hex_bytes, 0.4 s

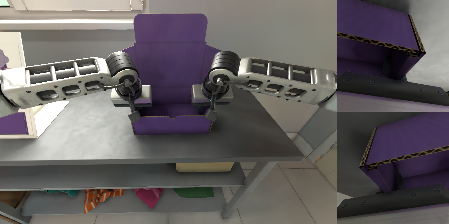R 124 329 406, -1 91 41, -100 0 -3, 9. L -106 329 400, -1 91 42, -100 0 -3, 9. Base. Head -9 40. Camera 353, 0 64 77, 100 0 0

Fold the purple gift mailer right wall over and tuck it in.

800800800800800800FFF7FD7FB8057FF80F7F8C33800800800800800
